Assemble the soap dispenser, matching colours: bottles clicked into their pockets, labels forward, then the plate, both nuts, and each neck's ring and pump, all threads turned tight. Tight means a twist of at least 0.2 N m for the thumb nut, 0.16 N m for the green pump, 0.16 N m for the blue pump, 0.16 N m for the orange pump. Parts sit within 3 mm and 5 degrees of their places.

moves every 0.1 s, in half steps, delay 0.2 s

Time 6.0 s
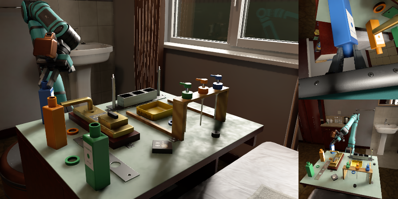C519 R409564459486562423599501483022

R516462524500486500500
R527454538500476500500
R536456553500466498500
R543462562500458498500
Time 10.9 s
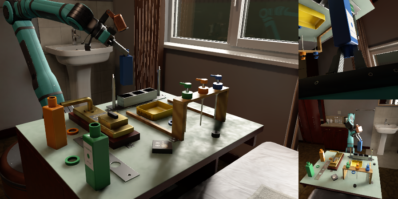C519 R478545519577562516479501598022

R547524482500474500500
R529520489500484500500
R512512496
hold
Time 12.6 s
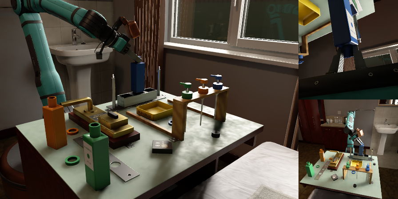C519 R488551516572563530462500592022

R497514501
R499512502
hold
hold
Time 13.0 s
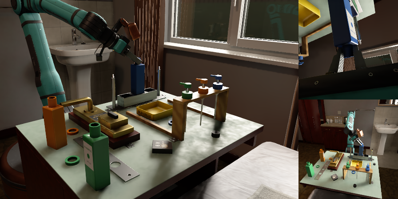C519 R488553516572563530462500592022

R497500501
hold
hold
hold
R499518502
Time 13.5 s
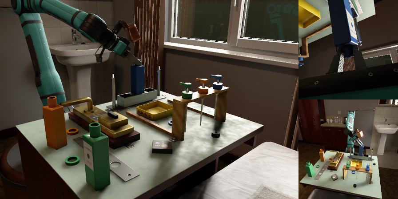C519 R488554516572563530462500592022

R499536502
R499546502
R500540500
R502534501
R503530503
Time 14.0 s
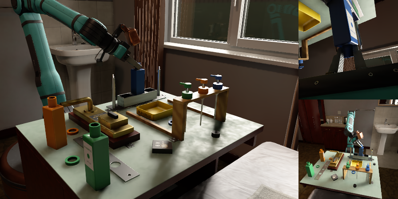C519 R488560516572563530462500592022

R505526504
R505530504
R507530505
R507528505
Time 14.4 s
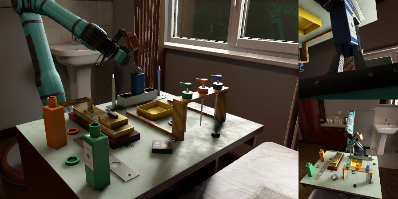C519 R488562516573562530462501592022

R503516503
R501504503
R499498502
R497494501
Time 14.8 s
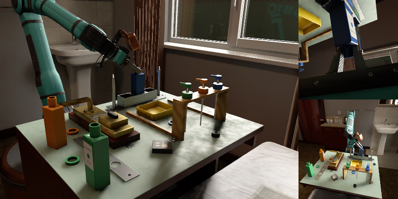C519 R488562516573561530462501592022

R497492501
hold
R497492501499500502500
hold
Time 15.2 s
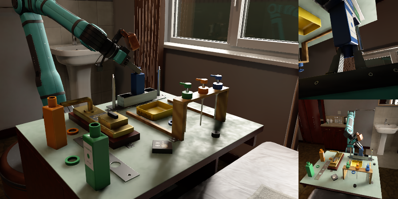C519 R488562516573562530461500592022

hold
hold
R497494501
R499496502499500502518
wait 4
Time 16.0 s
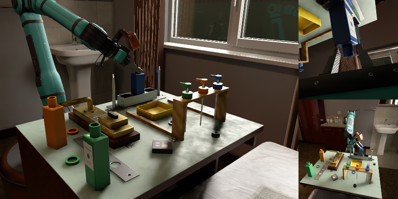C519 R488562516572562530461500592040

hold
R497484501
R496468498
R495446485
R495438465501502498505
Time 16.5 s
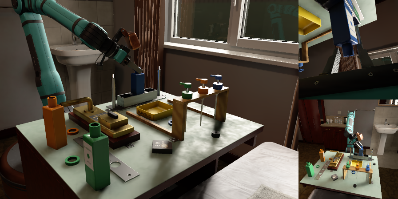C519 R488560516572563530461500592040

R493448434501504498500
R490466405501506498500
R487484383501508498500
R485494371501508498500
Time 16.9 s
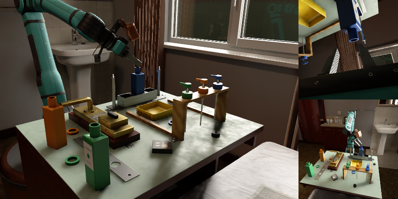C519 R487551506573562529463500593045

R485498368501508498500
R483502368501508498500
R482500366499510497500
R483502367499510496500
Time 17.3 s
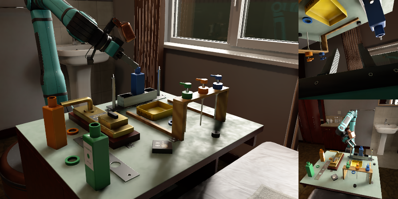C519 R484551484575561526467500594045

R483500366499510496500
R483502367501508498500
R484500366501508498500
R483500366501508498500
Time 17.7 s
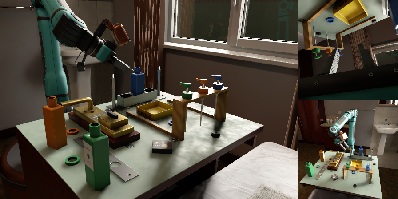C519 R481551462577559522472500596045

R483500367501508498500
R484500367501508498500
R484500368500510498500
R485500369499510498500
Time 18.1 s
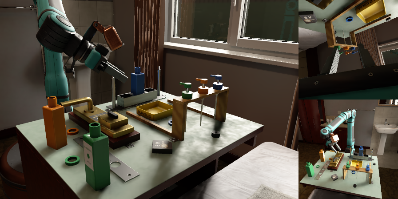C519 R479551439579558519476500597045

R483500367498510498500
R483500368499508496503
R484500368501508496500
R484500369501508496500
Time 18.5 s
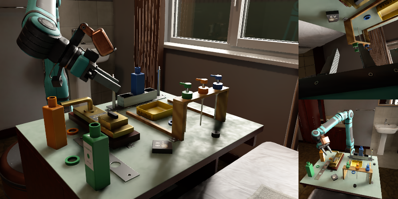C519 R476552416581557515481500598048

R485498369500508498500
R485500370498510498500
R485500374498508498500
R487502383498508498500
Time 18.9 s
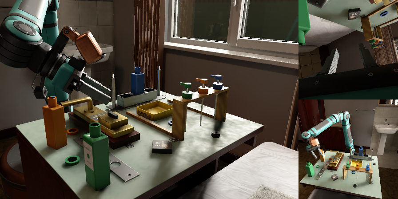C519 R473552393582556512486500599048

R490502410500506498500
R493502439
R495500469
hold
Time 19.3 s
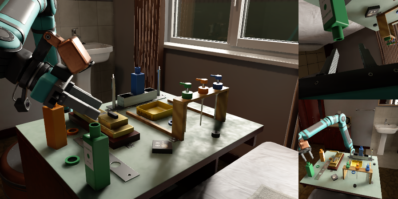C519 R471553376583555509489500599048

R500498500498502500500
hold
hold
hold
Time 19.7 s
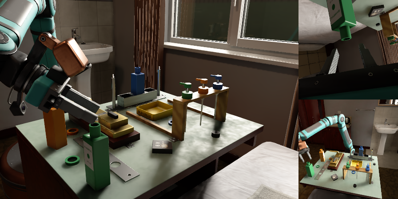C519 R471553374583555508490500600048

hold
hold
hold
R502496504
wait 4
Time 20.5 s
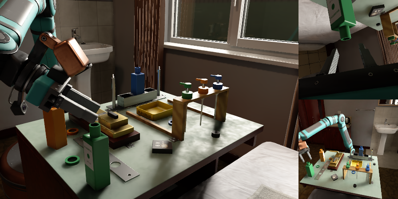C519 R471553374583555508490500600048

R500508502
R500520502
R500540502
R500548502
R500544502
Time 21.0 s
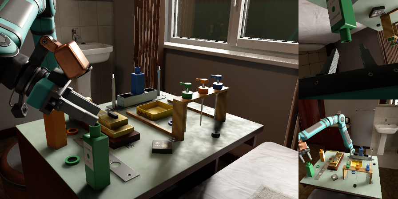C519 R471556374583555508490500600048

R500530502
R500514502
R500504502500500500500
hold
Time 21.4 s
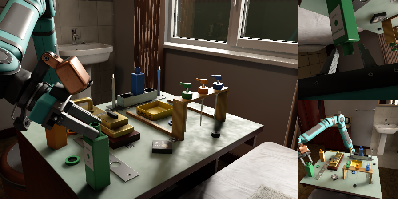C519 R471563374583555508490500600048

R500498504500500500460
R500498504500500500460
R500496504500500500460
hold
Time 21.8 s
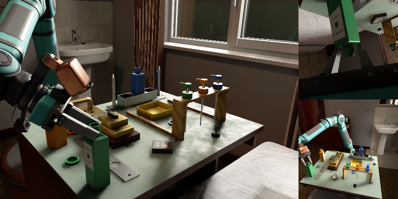C519 R471563374583555508490500600023

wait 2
R501484506500502500500
R503470514500504500500
R509452537500510500500
R513442561500518500500
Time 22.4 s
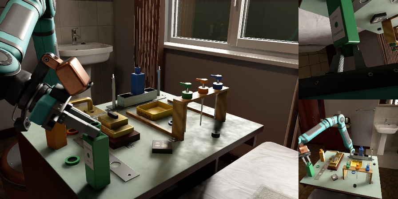C519 R472562375583555507491500600023

R519438590500526500500
R523440607498532500500
R525444618498536500500
R525446621500538500500
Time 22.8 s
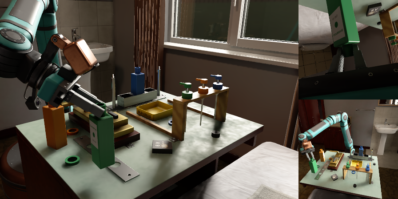C519 R474552387584555497504500600023

R524448622500536500500
R525448622500536500500
R524450622500536500500
R523452624500538500500
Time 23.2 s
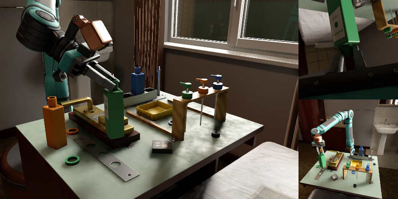C519 R479544407581555479526500597023

R522456625500538500500
R523460624498538501500
R522464620498536501500
R519468614500534500500
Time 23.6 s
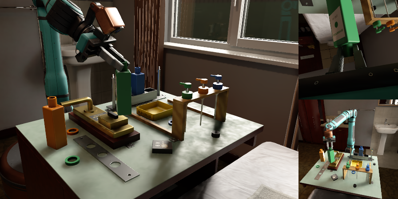C519 R483537428574555461547500588023

R518472604500530500500
R515474594502528499500
R514476587500526500500
R513478584500526500500
